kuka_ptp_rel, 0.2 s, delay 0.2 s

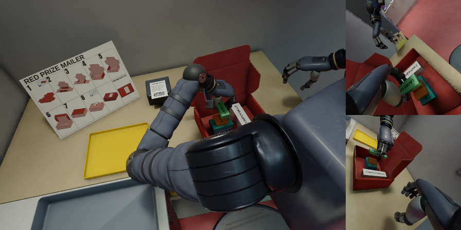R joints 7 83 -29 127 74 -25 -3, 429 -251 146, 18 17 -97, 70 66 25, 52, tips 14 14 125, 21 80 126, 4 81 125, -13 81 121, -27 83 110. L joints 37 30 -44 113 66 -80 -39, 444 45 127, 17 0 -99, 5 100 1, 27, tips 15 -25 124, 23 -67 125, 6 -67 125, -10 -43 56, -22 -42 51. Torso joints 730. Base. Camera -65 307 739, 66 -9 -75, -28 -95 -13

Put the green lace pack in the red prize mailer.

R: PTP_REL {A1 0.05, A2 -0.10, A3 0.03, A4 0.07, A5 -0.22, A6 -0.16, A7 0.20}
L: PTP_REL {A1 1.12, A2 -4.42, A3 -2.59, A4 -2.11, A5 -3.45, A6 0.14, A7 2.73}
L: GRIP(12.4)
